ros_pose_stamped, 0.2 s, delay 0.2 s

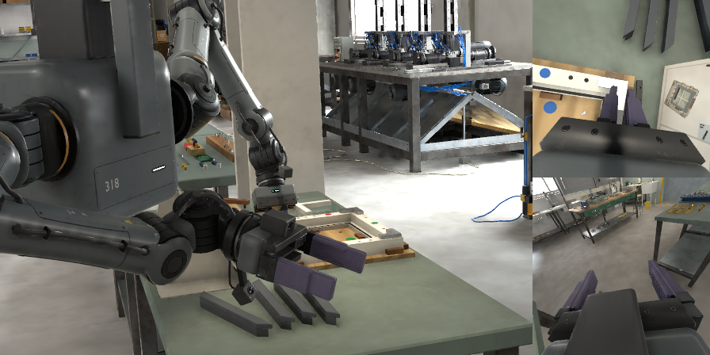R 536 -201 257, 97 0 -26, 0 -100 0, 94. L 105 499 72, 33 -38 -87, -75 -66 1, 17. Base. Camera 896 -1079 575, -45 87 -20, 89 45 -6
right_pose: {position: {x: 0.5363, y: -0.2015, z: 0.2565}, orientation: {x: 0.793, y: -0.001, z: 0.609, w: 0.001}}
right_gripper: {position: 0.0940}
left_pose: {position: {x: 0.1054, y: 0.4990, z: 0.0717}, orientation: {x: 0.880, y: -0.397, z: 0.235, w: 0.110}}
left_gripper: {position: 0.0166}
base: {forward: 0.0000, left: 0.0000, turn_left: 0.000}

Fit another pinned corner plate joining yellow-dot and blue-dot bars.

right_pose: {position: {x: 0.5364, y: -0.2016, z: 0.2566}, orientation: {x: 0.793, y: -0.001, z: 0.609, w: 0.001}}
left_pose: {position: {x: 0.1054, y: 0.4983, z: 0.0611}, orientation: {x: 0.880, y: -0.397, z: 0.236, w: 0.110}}
left_gripper: {position: 0.0000}
